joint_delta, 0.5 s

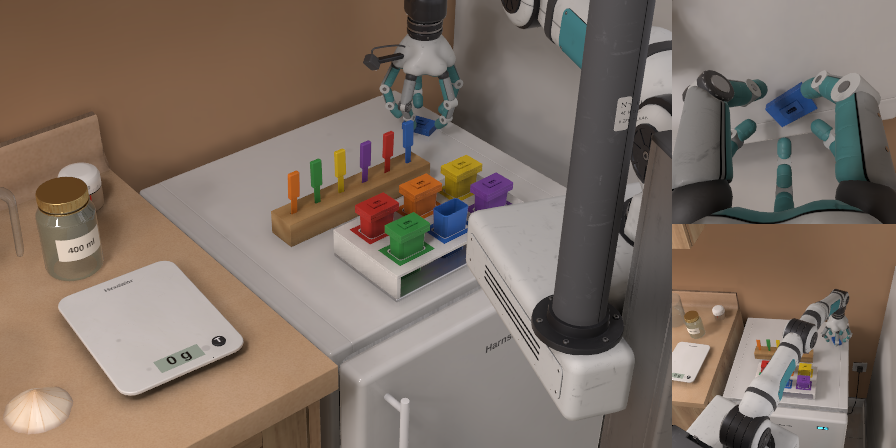R joints -3 77 38 0 65 49, 797 39 38, -1 0 -100, 69 -72 0, 65, tips 0 -41 146, 39 -12 147, 24 33 147, -24 33 146, -39 -13 147. Torso joints 769. Base. Camera -811 638 1001, 79 -22 -57, -27 -96 -1

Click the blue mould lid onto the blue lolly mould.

R501526450500522499501i501500500m500500500r500500500l500500500
